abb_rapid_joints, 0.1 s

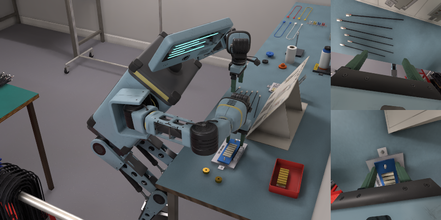R joints 134 24 -95 109 97 -86 2, 461 -59 27, -1 0 -100, 99 -13 -1, 51. L joints 135 59 -74 129 -71 105 -114, 394 250 134, 1 0 -100, -12 -99 0, 97. Torso joints 257. Base. Camera 673 -1390 1091, -31 77 -56, 93 36 -2
T_ROB_R: MoveAbsJ [134.2,24.0,-95.2,108.8,96.9,-86.0,1.6], vmax, fine, tool0;
T_ROB_R: g_MoveTo 51.4;
T_ROB_L: MoveAbsJ [135.4,59.3,-74.1,129.2,-71.2,104.7,-114.0], vmax, fine, tool0;
T_ROB_L: g_MoveTo 97.2;
Set_torso [256.6];
Set_base [0.0,0.0,0.0];

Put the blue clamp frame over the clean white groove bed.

T_ROB_R: MoveAbsJ [134.2,24.0,-95.2,108.8,96.9,-86.1,1.5], vmax, fine, tool0;
T_ROB_R: g_MoveTo 64.4;
Set_base [-0.1,0.2,0.0];
